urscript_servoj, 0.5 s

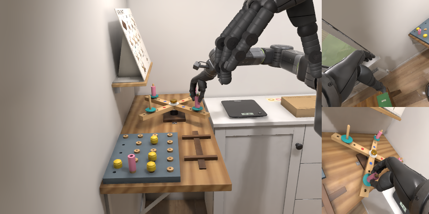R joints 97 88 -89 115 -124 84 -97, 426 -495 131, 7 5 -100, 59 -81 0, 16, tips 15 30 124, 24 60 125, 7 61 125, -10 43 56, -22 42 51. L joints 11 127 32 102 120 -80 30, 365 329 443, 0 0 -100, -100 0 0, 96, tips 15 12 123, 21 -106 124, 4 -106 125, -13 -107 122, -28 -104 102. Torso joints 263. Base. Camera 472 685 526, 10 -93 -34, -100 -8 -5
servoj([1.6867, 1.5296, -1.5447, 2.0074, -2.1678, 1.4680, -1.6882]) # right
rq_move(212) # right
set_thumb([0.015, 0.030, 0.124]) # right
set_index([0.024, 0.060, 0.125]) # right
set_middle([0.007, 0.061, 0.125]) # right
set_ring([-0.010, 0.043, 0.056]) # right
set_little([-0.022, 0.042, 0.051]) # right
servoj([0.1841, 2.2238, 0.5631, 1.7854, 2.1027, -1.4021, 0.5165]) # left
rq_move(0) # left
set_thumb([0.015, 0.012, 0.123]) # left
set_index([0.021, -0.106, 0.124]) # left
set_middle([0.004, -0.106, 0.125]) # left
set_ring([-0.013, -0.107, 0.122]) # left
set_little([-0.028, -0.104, 0.102]) # left
set_torso([0.263])
set_base([0.000, 0.000, 0.0000])

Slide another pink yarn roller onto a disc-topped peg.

servoj([1.6725, 1.6724, -1.5274, 1.9873, -2.1279, 1.3449, -1.8721]) # right
rq_move(252) # right
set_thumb([0.017, 0.044, 0.119]) # right
set_index([0.022, 0.053, 0.124]) # right
set_middle([0.006, 0.055, 0.122]) # right
set_ring([-0.011, 0.043, 0.056]) # right
set_base([0.000, 0.000, 0.0002])
